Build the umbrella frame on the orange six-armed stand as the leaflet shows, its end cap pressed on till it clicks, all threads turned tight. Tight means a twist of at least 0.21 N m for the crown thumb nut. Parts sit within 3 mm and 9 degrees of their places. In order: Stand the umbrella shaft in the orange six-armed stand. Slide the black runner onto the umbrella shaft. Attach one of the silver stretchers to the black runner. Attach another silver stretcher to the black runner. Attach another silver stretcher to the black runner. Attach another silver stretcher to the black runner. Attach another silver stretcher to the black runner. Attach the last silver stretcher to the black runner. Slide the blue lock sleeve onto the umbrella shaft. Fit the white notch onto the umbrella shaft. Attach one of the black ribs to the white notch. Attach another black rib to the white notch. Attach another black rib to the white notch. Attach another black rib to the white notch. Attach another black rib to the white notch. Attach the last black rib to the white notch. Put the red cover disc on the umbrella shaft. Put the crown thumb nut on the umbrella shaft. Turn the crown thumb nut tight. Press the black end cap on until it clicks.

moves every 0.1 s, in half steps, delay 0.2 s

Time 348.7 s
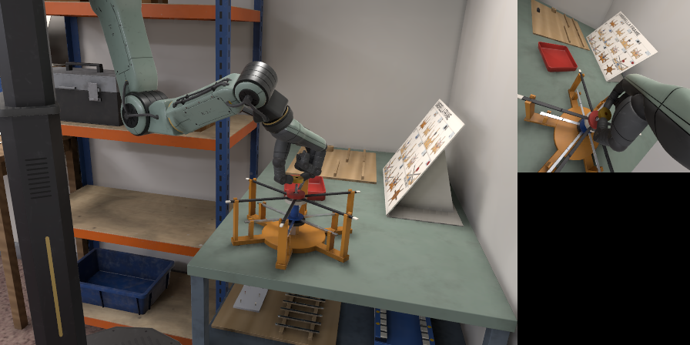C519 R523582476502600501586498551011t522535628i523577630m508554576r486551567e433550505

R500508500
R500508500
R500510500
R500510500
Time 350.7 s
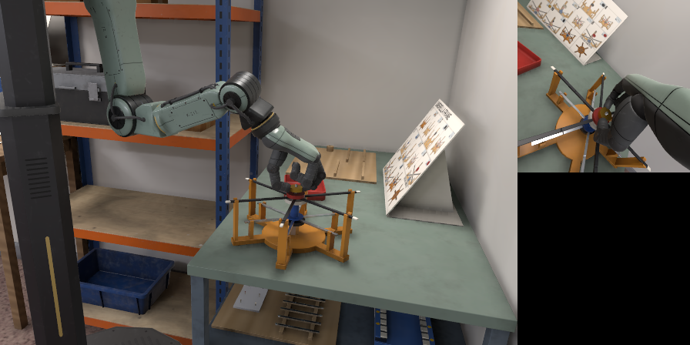C519 R523587476503600500599497488011t522535629i524576630m508554576r486551567e418554518

R498500500498560500500
R498500500498558500500
R498500500500558500500
R498500500500552500500
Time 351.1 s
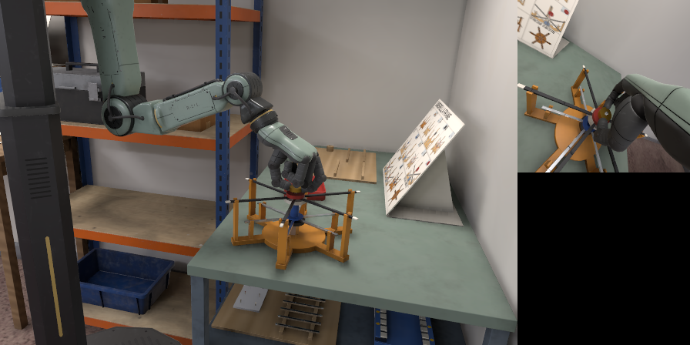C519 R523587476503600498584496445011t522535629i524576630m508554576r486551567e416554521

R498500500498544500500
R498500500498528500500
hold
hold
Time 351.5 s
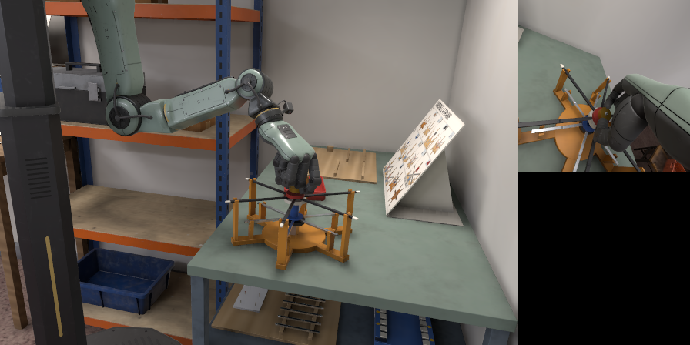C519 R522587476502600497560496420011t522535629i524576630m508554576r486551567e419554521

Ri501491496
R500500500500500500500t501504499i501496499
Rt500499500i501500500
Ri500501500
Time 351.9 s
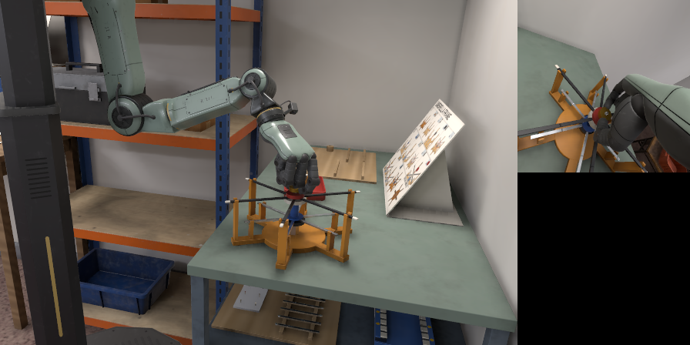C519 R522587476502600496557496418011t522535629i524576630m508554576r486551567e420554521

Rt500499500
Rt500499500i499500500
Rt500498500i500501500
Rt500495500i500504499
Rt500495500i500504499
